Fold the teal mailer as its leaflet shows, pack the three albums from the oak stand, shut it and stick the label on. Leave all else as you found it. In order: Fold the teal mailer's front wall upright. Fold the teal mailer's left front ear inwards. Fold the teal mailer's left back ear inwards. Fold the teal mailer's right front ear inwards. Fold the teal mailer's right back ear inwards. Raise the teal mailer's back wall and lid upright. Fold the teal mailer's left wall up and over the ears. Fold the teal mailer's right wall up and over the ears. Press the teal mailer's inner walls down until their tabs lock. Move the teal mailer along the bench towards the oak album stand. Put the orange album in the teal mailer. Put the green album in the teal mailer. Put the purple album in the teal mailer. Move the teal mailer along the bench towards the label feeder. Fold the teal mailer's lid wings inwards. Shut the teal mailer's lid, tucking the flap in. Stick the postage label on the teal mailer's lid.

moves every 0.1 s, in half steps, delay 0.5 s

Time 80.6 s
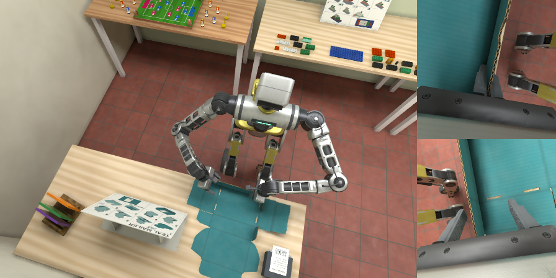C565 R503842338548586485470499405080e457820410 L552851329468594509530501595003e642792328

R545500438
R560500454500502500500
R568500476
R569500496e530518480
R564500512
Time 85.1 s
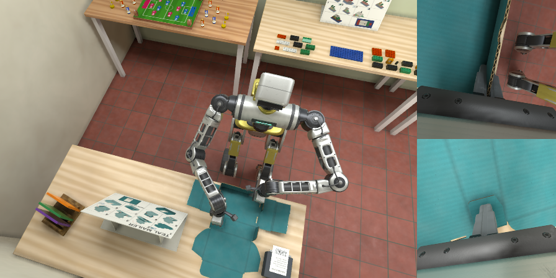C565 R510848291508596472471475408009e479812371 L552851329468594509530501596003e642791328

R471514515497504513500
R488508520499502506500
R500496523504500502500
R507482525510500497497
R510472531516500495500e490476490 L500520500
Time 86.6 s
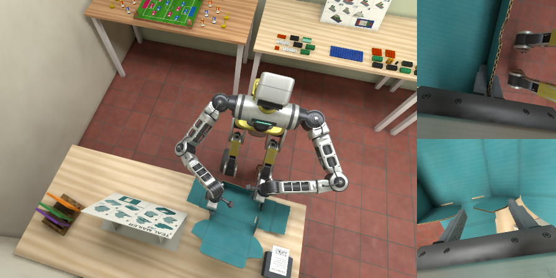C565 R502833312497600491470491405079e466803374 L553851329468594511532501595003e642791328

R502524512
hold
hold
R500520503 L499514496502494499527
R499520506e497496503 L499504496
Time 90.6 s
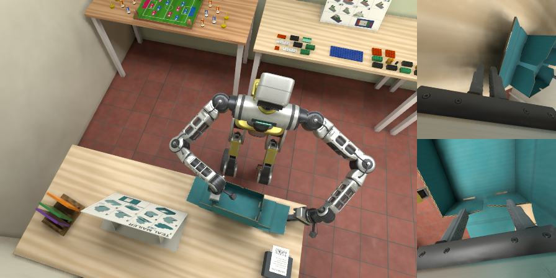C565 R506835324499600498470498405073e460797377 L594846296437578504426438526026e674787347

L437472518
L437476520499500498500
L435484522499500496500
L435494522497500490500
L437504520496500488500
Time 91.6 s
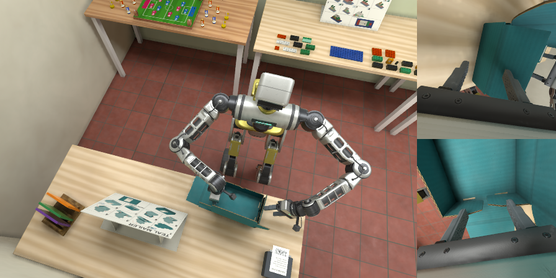C565 R506835324499600498470498405073e460797377 L569832303432573506430433525065e667787340

L491526502489500465490
L502528499488500463500
L505528496487500464490
L506526495488500466500
L506524495488500466497
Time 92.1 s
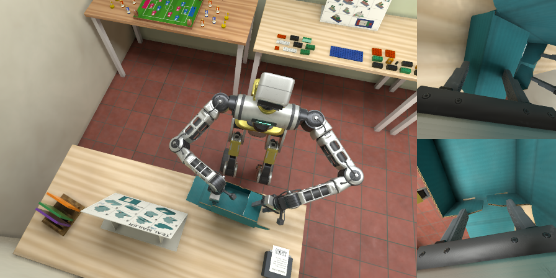C565 R506835324499600498470498405073e460797377 L557835308446584501420448529061e656785332

L507520489481500474500
L505516483475500485500
L502514480473500489500
L502512480471500487500
L502512480471500487500
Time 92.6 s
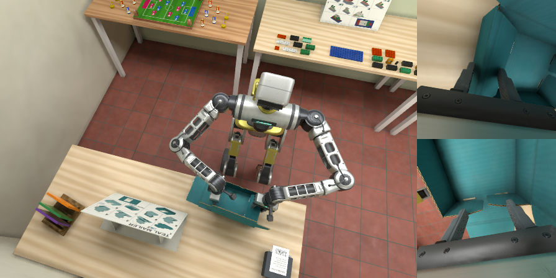C565 R506835324500600498470498405073e460797377 L557842308478597489407483533041e640780325

L502512480473500489497
L501510482473500489500
L501508482474500490492
L506508485482500494500e486498499
L513508487493498498490
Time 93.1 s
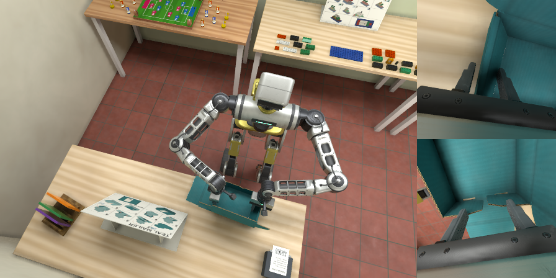C565 R506835324500600498470498405073e460797377 L558845303490593464406504535041e634779323

L514508489502498506490
L512510490506496513490
L509510492509496521490
L508506494510498522475
L508506494505498509500
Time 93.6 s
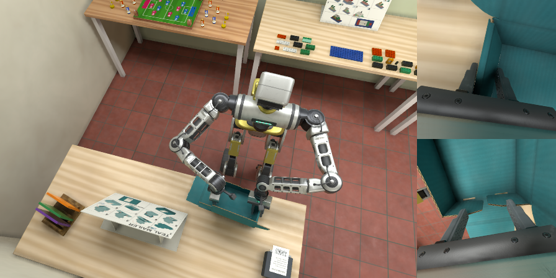C565 R506835324500600498470498405073e460796377 L558845301493586449407513535028e630778323

L508504494498498491500
hold
hold
hold
hold
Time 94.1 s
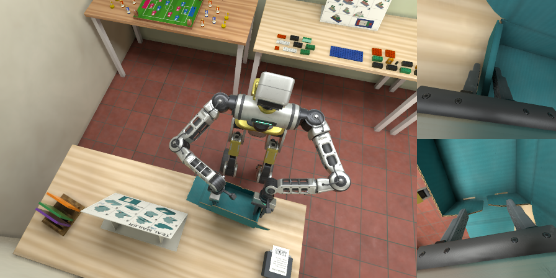C565 R506835324500600498470498405073e460796377 L558846300478586455406495535018e639781325

hold
R486498514e483486511
R468480531503500500471e463464525
R446472544502502499500e448464550
R429476549502508496479
R436492539502518490500
R456504522504528486493
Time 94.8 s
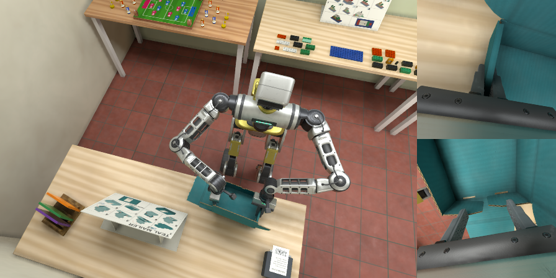C565 R506835324500600499470499405073e459795378 L559846300482586453406500535009e639780324

R470510511503534485500
R475510507503536485494
R475508507503536485500
R475508505503536485493
R475508505505536483500
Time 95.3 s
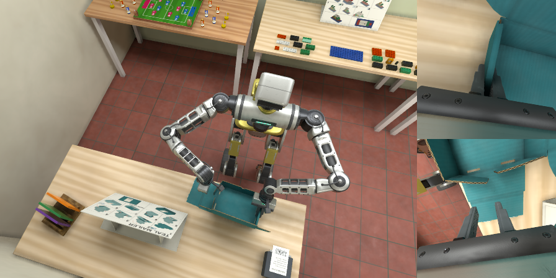C565 R491830335504600500461502408025e447790393 L559846300483586453406500534009e638780324

R475508505505534483495
R475508505503534485500
R475508505503534485495
R477510506503536485500
R478512505503536485500
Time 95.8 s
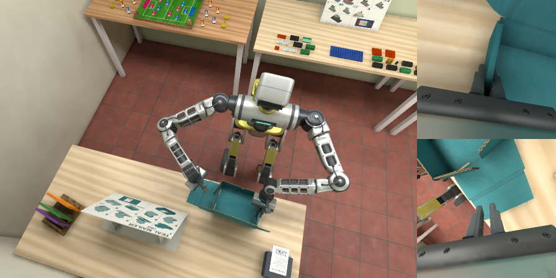C565 R485832337518598499436511424012e444790401 L559846300483586453406500534009e638780324

R480514504503534485500
R483518504503534485500
R485522504503534485500
R485522504503534485500
R487522503503536485500
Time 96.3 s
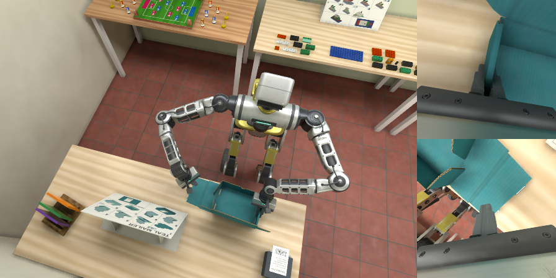C565 R478834339532595494417525449000e441788411 L559846300483586453406500534009e638780324

R487522503503536485500
R485522504503534485500
R484520503505534483500
R484522503505536483500
R484522503503534485500
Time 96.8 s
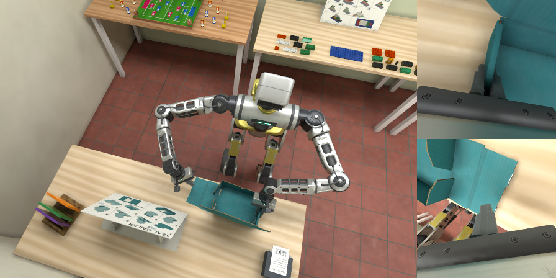C565 R473840340543589483410540482000e440787421 L559846300483586453406500534009e638780324

R485520504503532487500 L503504500504498505500
R488518502504528489500 L504504499504498512500
R506514498502516493500 L504504499507500515500
R524510491 L503504500506500513500
R538504487
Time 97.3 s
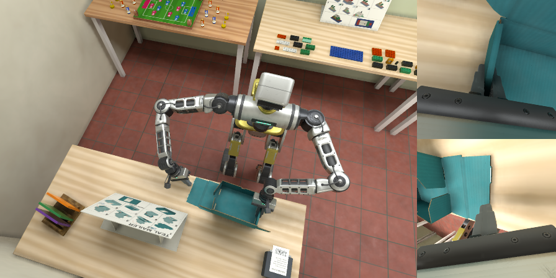C565 R469846341548583471417554513000e439784428 L559846300483586453406500534009e638780324

R544494485499500498512 L498504501502500499500
R534478488497500493500 L498504501499500493500
R525462490496498485529 L492504506499500493500
R520460489493498482500 L489506506499500493500e478494492
R523464487493500482526 L489506506499502496500
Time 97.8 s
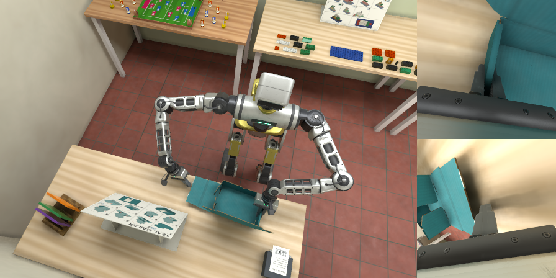C565 R470849341548580464424559527000e439784429 L560846299476586455406491534009e643781326

R525470483496500488500 L495506504500502497500
R538472477497500493500
R545470476
R556468477e501506473
R564472477500500500500 L498506504
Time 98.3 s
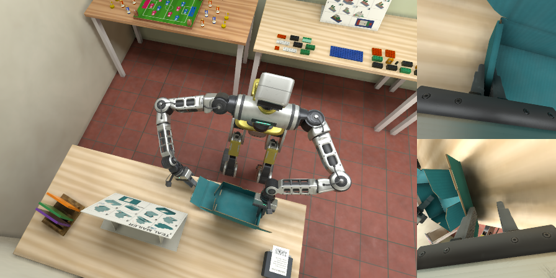C565 R477843337555574462429566525039e439785428 L560846299482586453406499533009e639780325

R566482477503498503500
R565494478503498507500
R562502478504500512500
R556510480504500512500
R552514481504500512500
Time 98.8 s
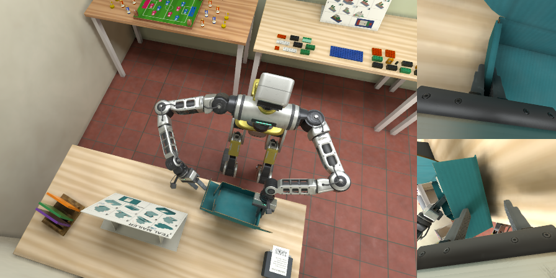C565 R487835332559570460433570524064e439787424 L560846299482586453406499533009e639780325

R551518484507500518500
R553526486509498521495
R542538489512498524500
R531548493512498524492
R523556497512498524500
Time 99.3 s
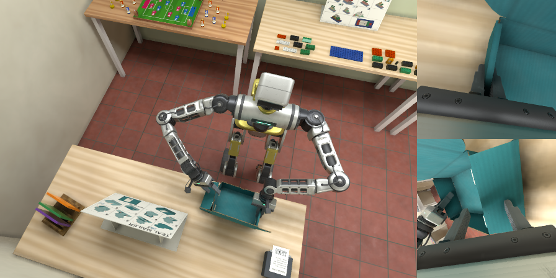C565 R504833327553576462428564526065e442792411 L560846299484586452406501533009e638780324

R519562498512498524489
R514566499513498526500
R499504496500500500500 L499504496500500500500
R499500496497500487500
R499504496497500490503
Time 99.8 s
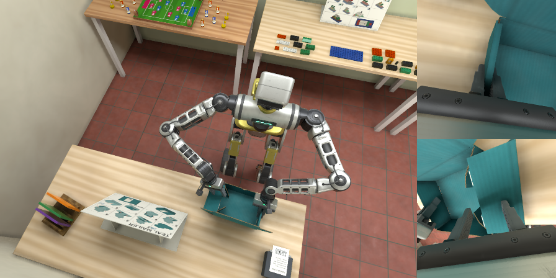C565 R509834324527592470412536532054e448793392 L561846299484586452406501533009e639780324

hold
hold
R493498501496498488505
R485494504494498477515
R478490505493498472500
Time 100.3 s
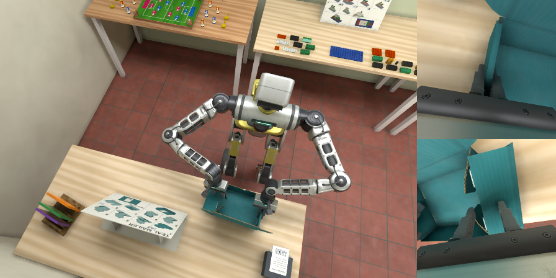C565 R509835324514596474409522534045e451793388 L561846298484586452406501533009e639780325

R478488505492496471509
R477492506490498469500
R474500506490498469507
R474506506492500471500
R475512505490500472508
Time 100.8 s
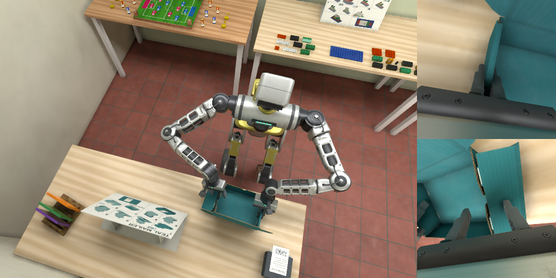C565 R507834324525592471411534532062e447793396 L561846298484586452406501533009e639780325

R484524500489500470500
R496534495490500472500
R514528491495500484500
R530512486498500494493
R540496486
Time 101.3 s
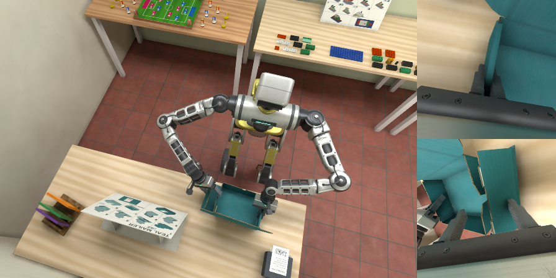C565 R500833326550579465424559526086e442792412 L561846298484586452406501533009e639780325

R542488489501498502494
R547486488503498503500
R551492487503498503493
R556498486504498505500
R557508487503498507494
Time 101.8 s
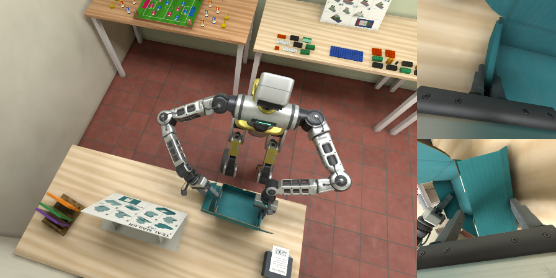C565 R500838324560570460433570523081e442795413 L562846297484586452405501532009e640779325

R558522486505496509500
R554534484506496508500
R544540488504498502500
hold
hold
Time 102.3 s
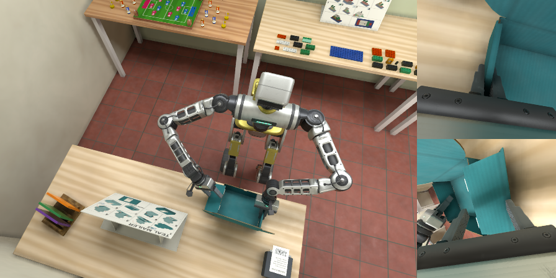C565 R505832322550578463425560526066e444794404 L563846297485586451405501532009e641779325

hold
R514534501507496502496
R504526505511498517490
R508520501510500525500
R514516499508500529494
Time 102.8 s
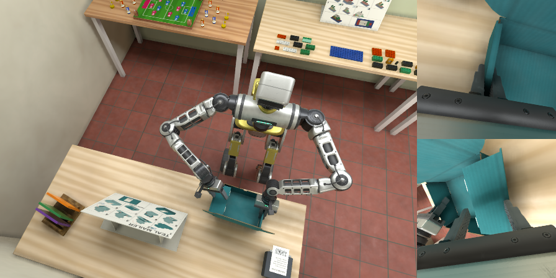C565 R510830320540585465418551528064e447794397 L563846297485586451405501532009e640779325

R513516497507500531500 L488504507
R513518497506502533497
R510518497508502535500e536488445
R509518498508500535500
R503518500508500535500
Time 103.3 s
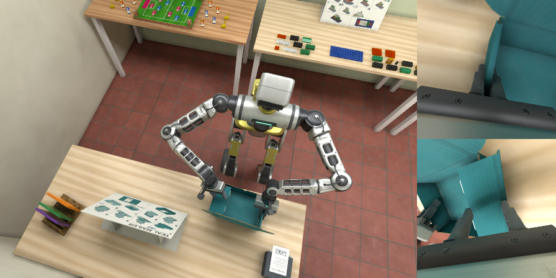C565 R510832320525593472411534531048e450793388 L562846297484586452405501532009e640780325

R500520500508500535500
R496520501509500536500
R491520502512502537512e541482459
R485520504511502530500e532480469
R478516505506502521520e513486487
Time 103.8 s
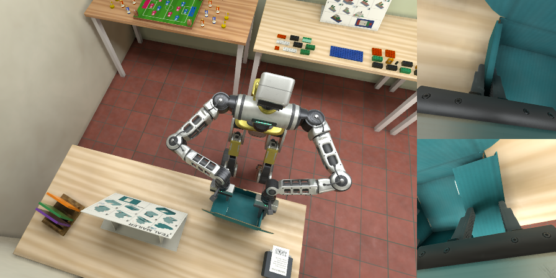C565 R513833320497597478405504532046e458789376 L562846298484586451405501532009e640779325

R475514507503500510500e496488501
R479518506501500502500e486490509
R479518506e486492509
Re497500503
hold
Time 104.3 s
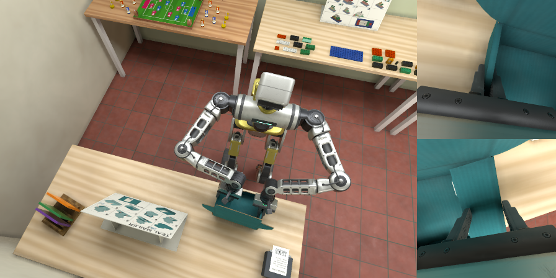C565 R514834319471594484408477531059e468785365 L561846298484586451405501532009e639780324

hold
R488518502501502494500
R493520501498502478503
R494522499495502471500
R499520498493502469497
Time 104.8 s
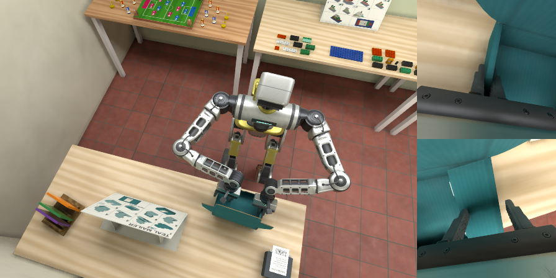C565 R512834320472595484407478531069e466782366 L560846298484586452405500533009e639780324

R502520499493502469500
R503520497494502467491
R505518496494500467500
R503514497492500468500
R503506497491500466500
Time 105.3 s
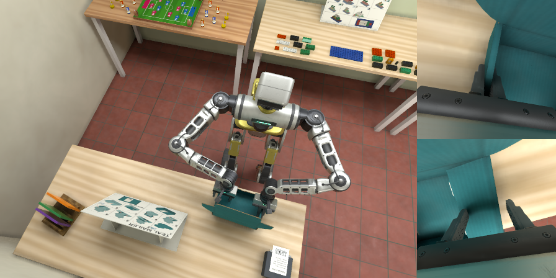C565 R512835320491598480405498532071e458786375 L560846298484586452405500533009e639780325

R503498497489500468500
R503494497489500468500 L502504499502500499500
R502492499489502470500
R499494498493502482500
R502496499
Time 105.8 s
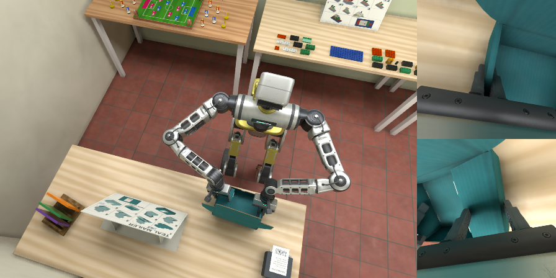C565 R513838320521594474409529531063e451790385 L560846298484586452405501533009e639780324

R503498497499500498500
hold
hold
R503502497502500509500
R502506496505500516497
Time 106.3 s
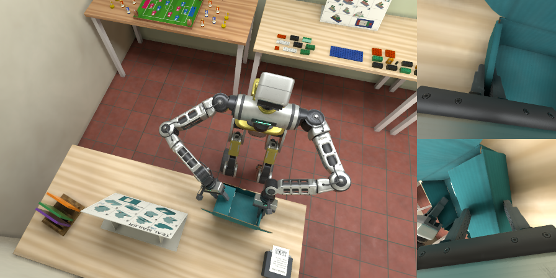C565 R513836320545583466421554528063e446792397 L561846298484586452406501533009e639779325

R502510496506500521500
R501512494506500521491
R500520497509500526500
R500526497511500532489
R497530500512500534500
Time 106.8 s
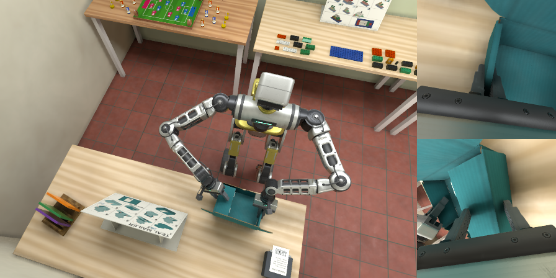C565 R513837320542585467419551528063e447792394 L561846298484586452405501533009e639779325

R499528498509500534496e529490450
R495524494500500531500e524492463
R493520488490500529500
R487516484484502528500
R486512483483502527497
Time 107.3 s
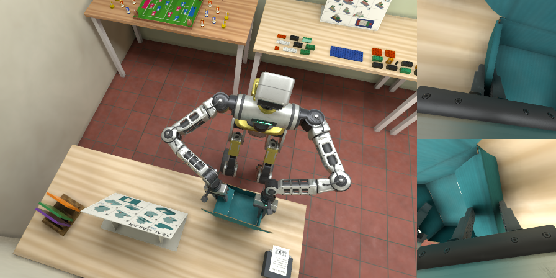C565 R512839319523594474410530531045e451791387 L561846298484586451405501532009e639779325

R486510486483500527500
R486510486483500527497
R487510484483500527500
R489508486485500525490
R491506492490500516490
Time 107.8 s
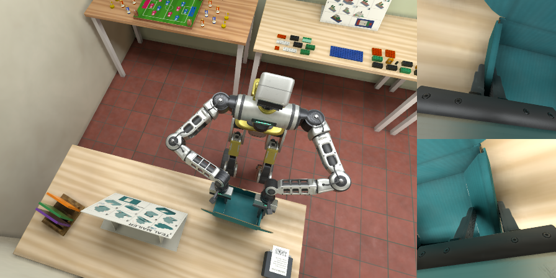C565 R511844318496596472405505531041e456790378 L561846298484586451405501532009e639780325

R490506498495502507490
R492506499497502497490
R492506499496502488490
R493506498492504478490
R493504498491504476490
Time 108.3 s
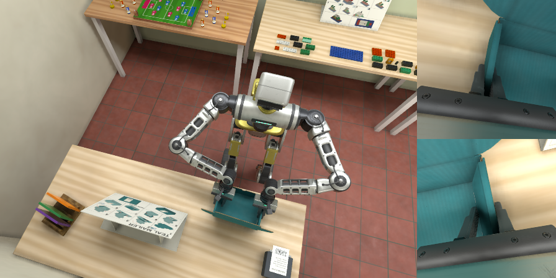C565 R507846314475587458406488531032e460791374 L561846298485586451405501532009e639780324

R494504499497502493491
R496504498502502509491
R496504498503502510492
R496504498502500506492
R497504497501500504493
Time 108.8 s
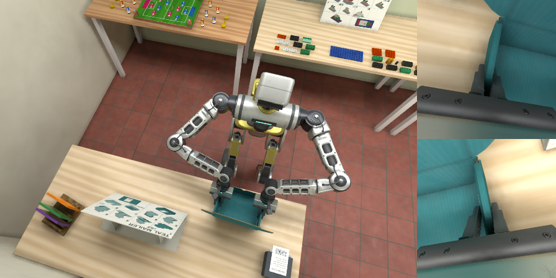C565 R507846314487587452405503532017e454792382 L561846298485586451405501532009e639780324

R499504498500502503494
R500504497500502500495
R500504497500502500495
R502506496500502500497 L498506501502502499507
R502514496 L496516498503502500500
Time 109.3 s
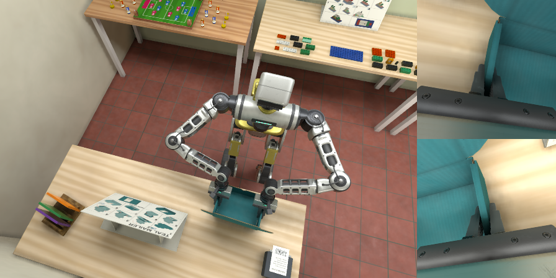C565 R506846315485587452405501532010e455792381 L561846298485586451405501532009e639780324

R502522496 L494528492
R502532496500500500507 L492536491503502500507
R503538497 L492536491
R503540497500500497507 L492538491
R503540497 L494540489
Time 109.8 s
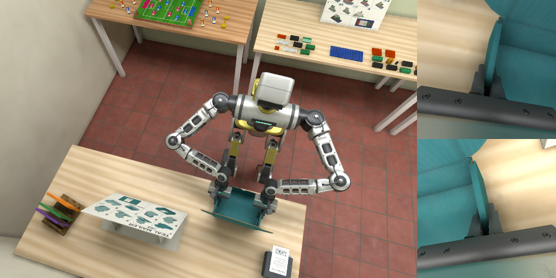C565 R506846315484586452405500532009e455792381 L561846298485586451405501532009e639780324

R502540496
L493538488
L493536488
R502534493493500501516 L493536488494502502516
L493534488
